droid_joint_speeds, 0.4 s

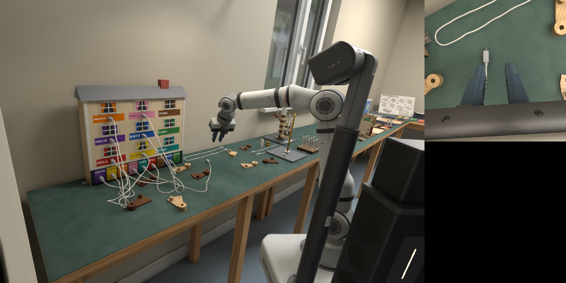R joints -49 10 94 -19 54 43, 474 384 900, 45 11 -88, 25 -97 0, 24. Torso joints 194. Base. Camera -578 539 1246, 94 -12 -32, -10 -99 9

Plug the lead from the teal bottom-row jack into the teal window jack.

[0.02, 0.30, -0.03, -0.01, -0.22, 0.04, 0.78, 0.000, 0.000, 0.000, 0.000]
